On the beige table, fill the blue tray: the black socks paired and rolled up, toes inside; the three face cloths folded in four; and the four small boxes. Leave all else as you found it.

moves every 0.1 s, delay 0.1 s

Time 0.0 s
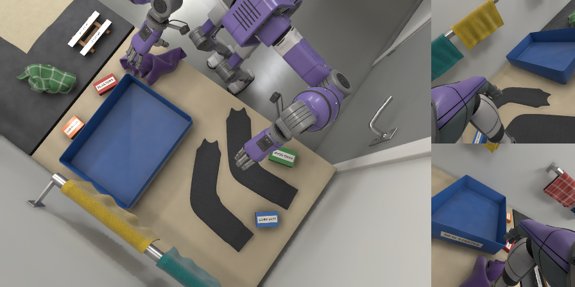C582 R445786363500600500420500440096t515488623i521606624m504606625r487607622e409736429 L526777285500600500580500560096t515512623i521394624m504394625r487393622e587779332

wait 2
R500501500 L500501500
Re500498500 Le502498502
Re500496500 Le503496504
Re500495500 Le503495504
Re500494499 Le503494505
R500501500e500493499 Le504493506
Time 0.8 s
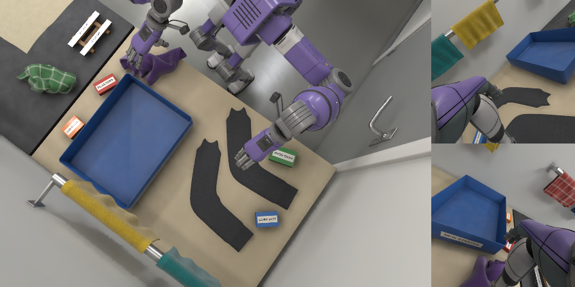C582 R445786363500600500420500440096t515488623i521606624m504606625r487607622e409734429 L526777285500600500580500560096t515512623i521394624m504394625r487393622e588778333

Re500492499 Le504492507
Re500492499 Le504492507
Re501491499 L500501500e505490507
Re501491499 Le505490507
Re501491499 Le504490507
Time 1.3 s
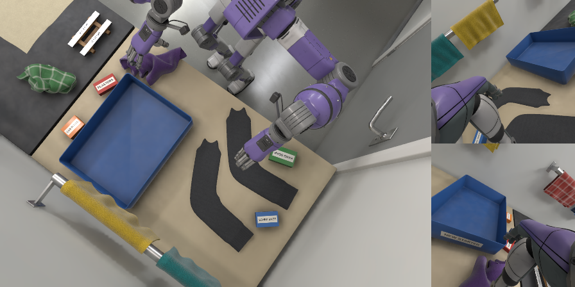C582 R445786363500600500420500440096t515488623i521606624m504606625r487607622e409730428 L526777285500600500580500560096t515512623i521394624m504394625r487393622e590773336

Re501490499 Le504489507
R500502500e501491499 Le504490507
R500501500e501492499 Le503490507
Re501490499 Le504488508
Re502489500 Le504486508
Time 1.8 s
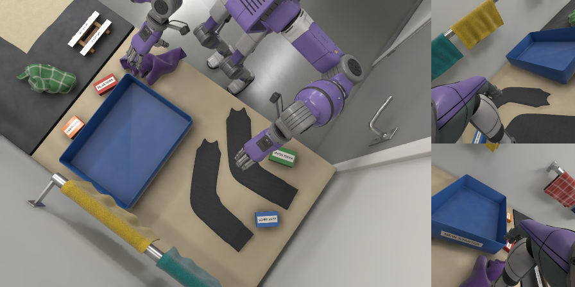C582 R445786363500600500420500440096t515488623i521606624m504606625r487607622e410725428 L526777285500600500580500560096t515512623i521394624m504394625r487393622e592768340

Re503488500 Le504486508
Re503488500 Le504485508
Re504488500 Le504485507
Re505488500 Le503485506
Re505487501 Le503485506
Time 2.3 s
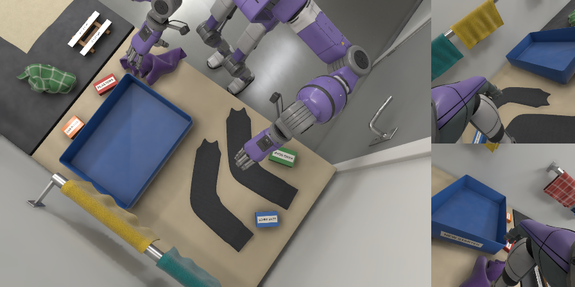C582 R445786363500600500420500440096t515488623i521606624m504606625r487607622e411718427 L526777285500600500580500560096t515512623i521394624m504394625r487393622e595760344

R500499500e506486501 L500499500e503484506
Re506488501 Le503487505
Re505492501 Le502490504
L500500500
R500498500e503494501 L500498500e501495502
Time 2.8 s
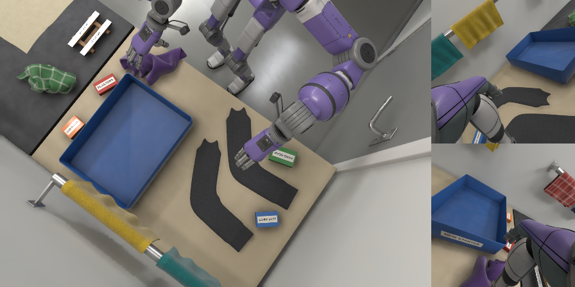C582 R445786363500600500420500440096t515488623i521606624m504606625r487607622e414712428 L526777285500600500580500560096t515512623i521394624m504394625r487393622e596752347

R500498500e502495501 Le501496501
hold
R500501501
R500499500
hold
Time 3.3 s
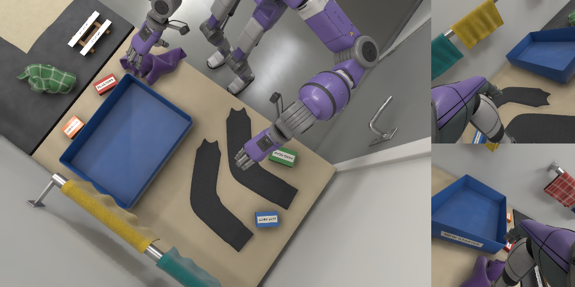C582 R445786363500600500420501440096t515488623i521606624m504606625r487607622e415711428 L526777285500600500580500560096t515512623i521394624m504394625r487393622e596751348

hold
hold
Le492514501
Le484526502
Le479530501
Le477528501
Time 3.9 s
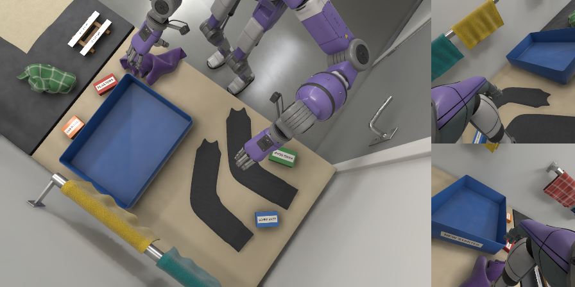C582 R445786363500600500420500440096t515488623i521606624m504606625r487607622e415710428 L526777285500600500580500560096t515512623i521394624m504394625r487393622e593756348

Le475527500
Le473525500
Le472523499
Le469521499
Le472518499
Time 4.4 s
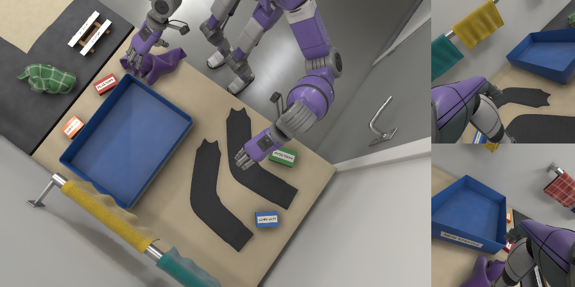C582 R445786363500600500420500440096t515488623i521606624m504606625r487607622e415710428 L526777285500600500580500560096t515512623i521394624m504394625r487393622e579771348

hold
hold
hold
hold
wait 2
L498500501 B501501501
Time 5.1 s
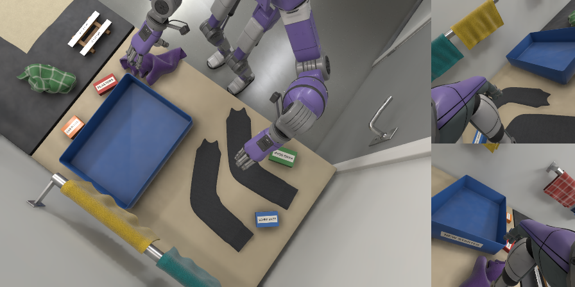C582 R445786363500600500420500440096t515488623i521606624m504606625r487607622e415710428 L526777285500600500580500560096t515512623i521394624m504394625r487393622e572775348

L496500502500501500500 B502501503
L494500503 B502502506
L493500504500502500500 B503503508
L492500505500502500500 B504504509
L490500506500502500500 B505505511
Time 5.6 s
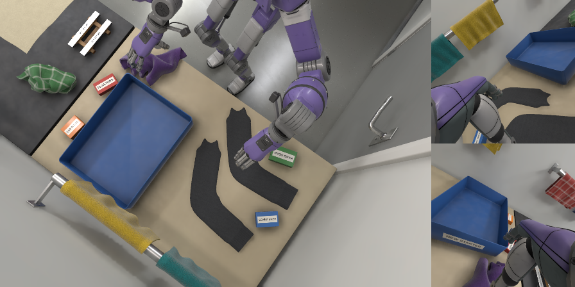C582 R446786361500600500421500439096t515488623i521606624m504606625r487607622e415710425 L525777286500600500580500560096t515512623i521394624m504394625r487393622e573775347

L487500507500502500500 B506505513
L486500508500503500500e493503499 B506506515
L485499509500504500500 B507506516
L484500510500504500500 B508507517
L483500510500504501500 B508508519
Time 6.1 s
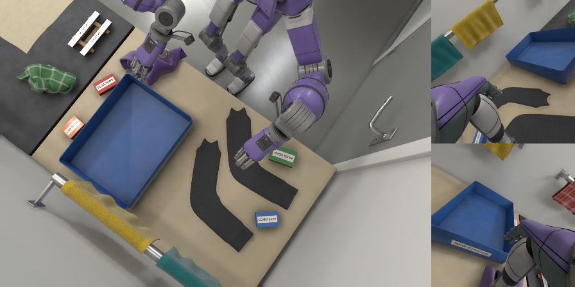C582 R450786353500600500424500435096t515488623i521606624m504606625r487607622e415710416 L525777286500600500580500560096t515512623i521394624m504394625r487393622e574776345

L481500511500504501500 B509509521
L481500512500504500500 B509508521
L479500513500504500500 B510509522
L478500513501505500500 B510509523
L478500513501505500500 B510510524
